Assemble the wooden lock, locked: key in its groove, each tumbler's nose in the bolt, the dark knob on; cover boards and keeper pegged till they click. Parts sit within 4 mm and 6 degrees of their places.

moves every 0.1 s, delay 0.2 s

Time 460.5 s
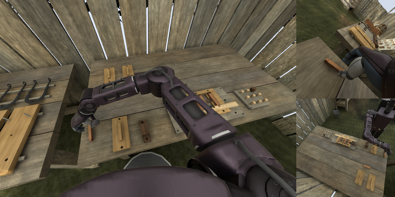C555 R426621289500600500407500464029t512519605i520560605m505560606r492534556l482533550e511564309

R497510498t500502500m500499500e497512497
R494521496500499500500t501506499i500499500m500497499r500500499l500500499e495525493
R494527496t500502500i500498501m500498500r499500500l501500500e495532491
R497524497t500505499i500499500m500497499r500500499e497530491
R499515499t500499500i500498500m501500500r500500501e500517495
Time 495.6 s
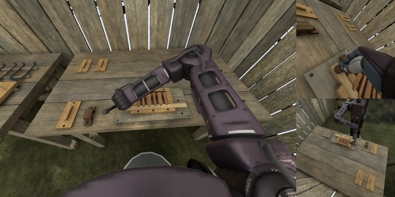C555 R464618320499600501460498592000t513537604i520542605m504540604r492534550l482533546e535550317

hold
R499506499t502519491i497491496m501494496r499501499l500501499e499499500
R499495499t502520491e498490499
R499485499
R500478499t503516492r500501499l500501499
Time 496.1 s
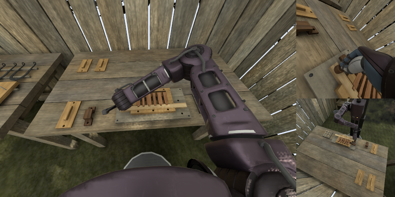C555 R465618320499600501460499592000t513539603i520542605m503538603r492534549l482534544e535549316

R501483498
R500492498i497490495r500501499
Rr500501499
hold
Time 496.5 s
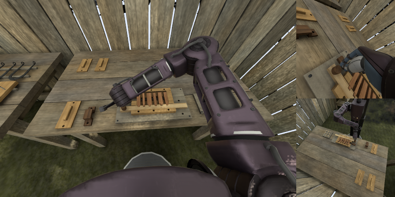C555 R465611319500600500460500592000t512543602i520543605m503537602r492535547l482535543e537544315

Rt502511495i498491497m501497499r500501499
Rt501503499i499496499m502501501r500501498l500501498
Rt500497501i500499500m502503502r500501499l500500499
R500501499r500499502l500499501
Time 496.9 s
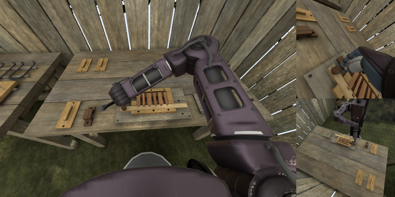C555 R465611319500600500460500592000t512543602i520543605m503537602r492536547l482535543e537543315

Rr500499503l501498503
Rt499499499r500499504l501499503
Rr500499503l501499503
hold
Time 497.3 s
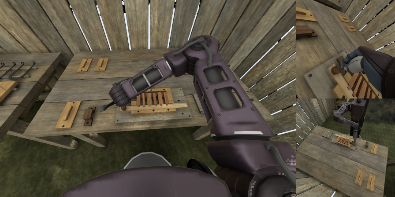C555 R465611319500600500460500592000t514540603i521545606m505538603r492536547l482535543e537544315

hold
Rt499498500i500501500m500502501
Rt498488503i501511503m499498495
Rt498473504i499527502m498494481r500500502l500500501
Rt497458502i494538498m500497468
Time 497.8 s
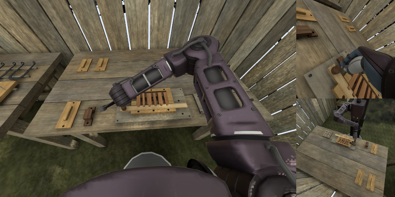C555 R465611319500600500460500592000t514539602i521545606m505538603r492535550l482534546e537544315

Rt498463499i494531496m500501469r500500503l500500503
Rt501474497m501504481
Ri496513496l500500502
Rt501492498m501501497r500500502l500500501
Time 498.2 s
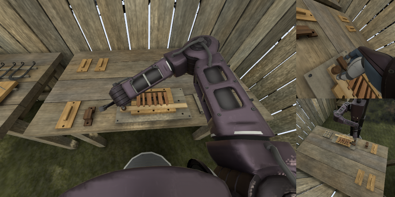C555 R465611319500600500460500592039t512504606i517577608m504533572r492535552l482534547e537544315

Rt500496499m500501497
Rt500498500i499503499m500501497l500500501
Rr500499501 B502501502
B509505507
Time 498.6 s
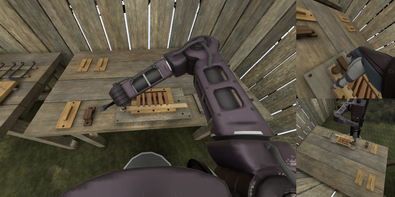C555 R465611319500600500460500592059t513490603i513587605m505536564r492535555l482533549e537544315

Rl500499500 B520511516
B532517525
B541522533
B549527540
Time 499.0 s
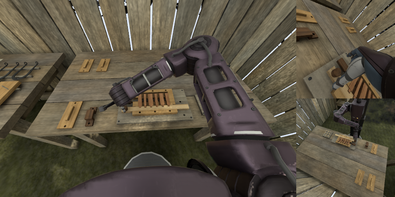C555 R465611319499600500460500591061t513489603i513589604m505536562r492534556l482533550e535544317

B554530544
R499500500 B558532547
B559533548
B557533547
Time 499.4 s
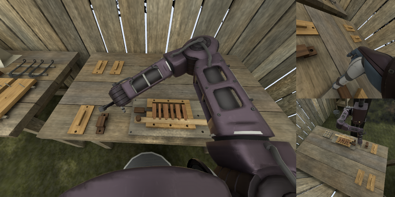C555 R465611319500600500460500591061t513489603i513589604m505536562r492534556l482533550e536544315

B554530544
B549527540
B541522534
B531517526
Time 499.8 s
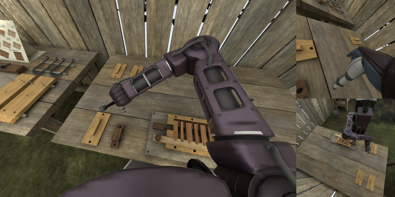C555 R465611319500600500460500592061t513489603i513589604m505536562r492534556l482533550e537543314

B520511517
B510505508
hold
hold
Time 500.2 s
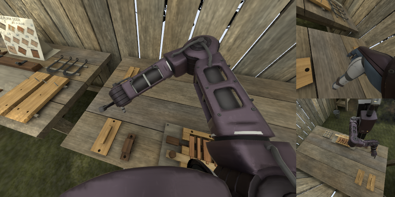C555 R466611318500600500460500592061t513489603i513589604m505536562r492534556l482533550e537543314

hold
hold
hold
hold
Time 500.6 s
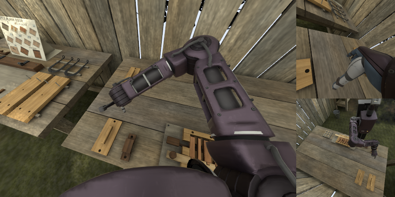C555 R465611319500600500460500591061t513489603i513589604m505536562r492534556l482533550e536544315

hold
R507500512501495498500t500504501i500496501
R515500527502490495500t500512501i500488501
R523499541504486493500i500490501
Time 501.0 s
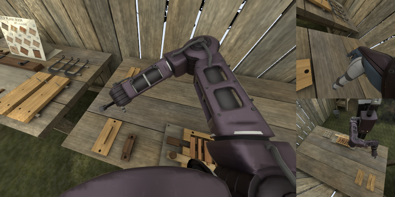C555 R465611319500600500460500592061t513489603i513589604m505536562r492534556l482533550e537544315

R526499547505484493500t500513500i500487500e528490497
R528499551506483493500t500512500i500488500e527490496
R528500551506482493500t500513500i500488500e523493496
R529500551506482493500t500504500i500498500e519494496
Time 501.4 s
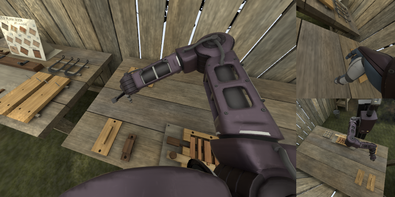C555 R473611333507600505445500583043t513502604i513577605m505536562r492534556l482533550e546541314

R529500550507482493500t500510499i500492499m500500499r500500499e513495497
R529499551508482493500t500502500i500496500m501500500r499500500e512497497
R529499551508482494500t500503500i500495500e511506499
R529500550508482495500t500501500i500498500e508512501
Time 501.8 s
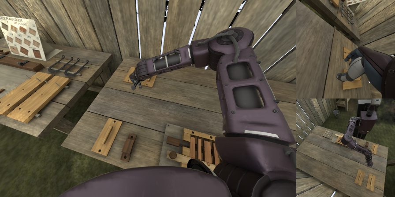C555 R485611354514598515427500568027t513512604i513567605m505536562r492534556l482533550e553538313

R529501550509482495500t500511498i501489498m500500499r500500498l501501499e507517501
R528504550510482495500t500503500i500496500m499500500r501500500l501500500
R526509546509483496500t501511498i501490498m500500498r501501498l501500499
R520519534506487497500t500495501i499506501m500500501r500500501l500500501
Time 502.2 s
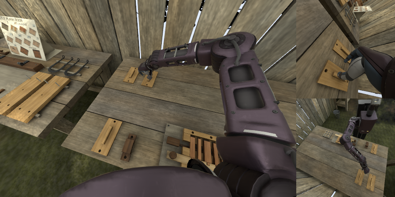C555 R497612374516595529413500549019t513517604i513560605m506536562r491534555l482533549e557542313

R513525519504492498500
R504519507t499493501
R500508501
hold
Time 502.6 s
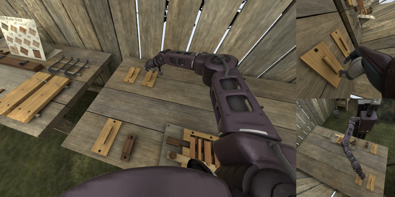C555 R505618389513591539405500533016t513519604i513559605m506536562r492534555l482533550e556557313

hold
R499499499
hold
hold
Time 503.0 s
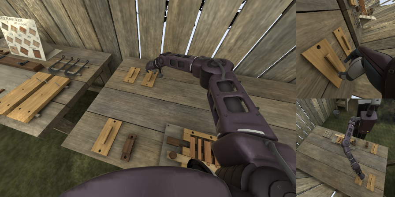C555 R505620390513591540405500532020t513516604i513562605m505536562r491534556l482533550e556559313

R498498499
R498497499
hold
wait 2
R497511499500499500500t500503500i500498500
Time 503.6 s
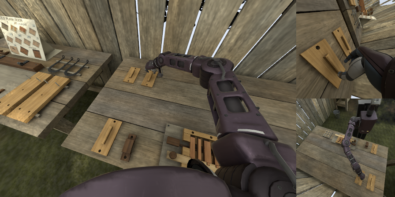C555 R505620390513591540405500532020t513516604i513562605m505536562r491534556l482533550e556559313

R494522500t501507499i501493499m500500498r500500498l500500499
R494528500t500502500i500498500m499500500r500501500l501500500
R496523500501500500500t500506499i500494499m500500499r500500499l500500499
R499514499t499500500i500499500m500500501r500500501l500500501
Rt500505499i500495499m500500499r500500499l500500499
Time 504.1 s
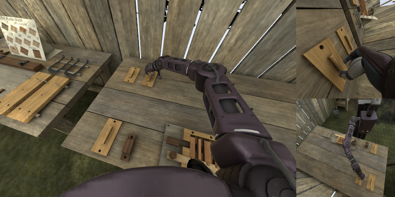C555 R504626390513591540405500531014t513521604i513557605m505536561r491534555l482533549e553564313

R499500499t500497501i500503501m500500501r500500501l500500501
Rt500502501i500498501
Rt500502501i500498501
Rt500504500i500495500
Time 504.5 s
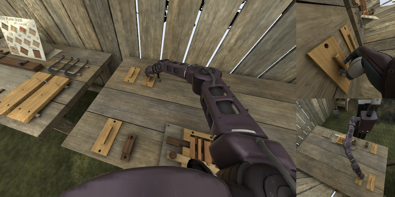C555 R504630390513591540405500531010t513523604i513555605m505536561r492534555l482533549e552567313

Rt500505500i500494500
Rt500505500i500494500
Ri501494500
Rt500503499i501495498r500500499l501500499
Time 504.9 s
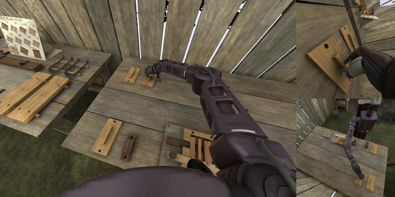C555 R503630390513591540405500531007t513525604i513552606m505536562r492534556l482533550e552567313

Rt501508497i502491496m500500498r500500498l501500498
R500498499t501511496i502490495m500500497r500500497
R500487499i501491497l501500498e503489502
R499473499t501512497i501490497m500500497r500500498l501500498e506478502
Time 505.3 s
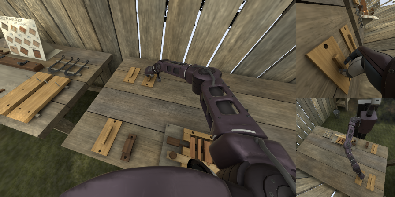C555 R504630390513591540405500531005t513526604i514550605m505536562r492534555l482533549e552567313

R499457499t501511497m500500497r500500498
R499449498i502489496r500500498l500500498
R499452498
R499462499m500500497r500500498l500500498
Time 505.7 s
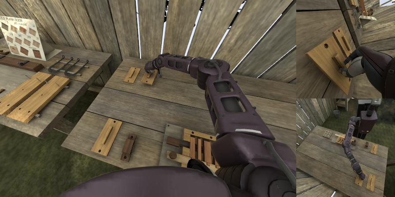C555 R504619390513590541405500531004t513527604i513551605m505536558r492534552l483533547e554560314

R499479499
R499491499
Rm500500498r500501498l500501498
hold
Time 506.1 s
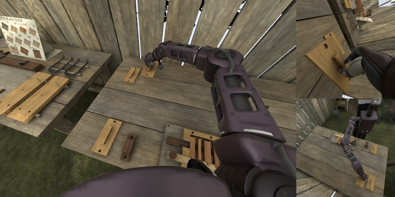C555 R504607390513591540405500531004t513527604i514550605m505537555r492533550l482533545e557552313

hold
Ri501489497m500501499r500501499l500501499
hold
hold
R500500498
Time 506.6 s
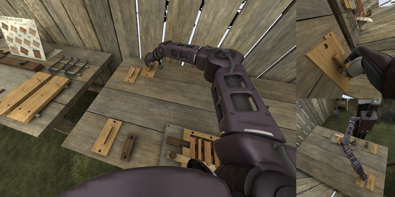C555 R504607390513591540405500531004t513527604i514551605m506537553r492534548l482534543e557552313

Rr499501499
hold
hold
B499500499
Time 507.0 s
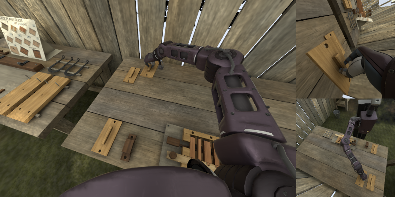C555 R504607390513591540405500531005t513527604i513551606m506537553r492535548l482535543e557552313

B493500494
B481500484
B467500473
B453500462
